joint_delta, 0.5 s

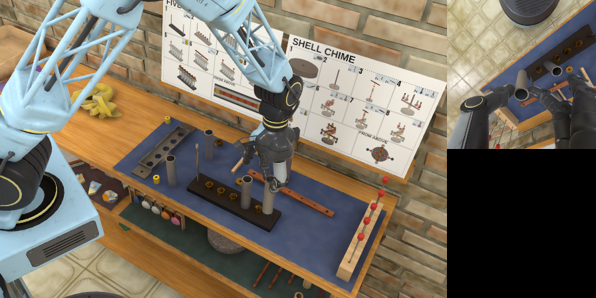R joints 33 32 24 118 -30 37 -60, 617 -158 236, -4 -8 -100, 30 95 -9, 24, tips 0 -25 175, 30 97 176, 0 22 177, -30 99 175. Torso joints 593. Camera 79 -702 1078, 42 58 -70, 82 -57 1

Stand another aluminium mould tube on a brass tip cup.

R398545437485529469708485t500512496i500500500m500480493r500500500
